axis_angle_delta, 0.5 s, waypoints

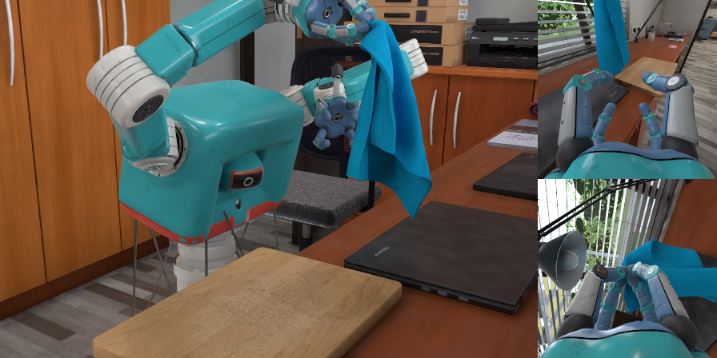R 555 -289 379, 96 -21 -18, -4 53 -85, 0, tips 0 -6 120, 7 0 121, 0 7 120, -9 0 122. L 442 -135 185, 54 -83 -10, -55 -45 70, 56, tips 0 35 123, 34 0 123, 0 -35 123, -34 0 123. Camera 952 -1126 399, -54 80 -27, 83 56 0

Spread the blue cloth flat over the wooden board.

right position: 0.0 0.0 0.0; rotation: 0.73 -0.54 -0.42 0.1; thumb: 0.0 2.7 -2.4; index: -3.7 0.0 -4.2; middle: 0.0 -3.7 -3.8; ring: 4.0 0.0 -4.3
left gripper: 5.6; thumb: 0.0 0.0 0.0; index: 0.0 0.0 0.0; middle: 0.0 0.0 0.1; ring: 0.0 0.0 0.0
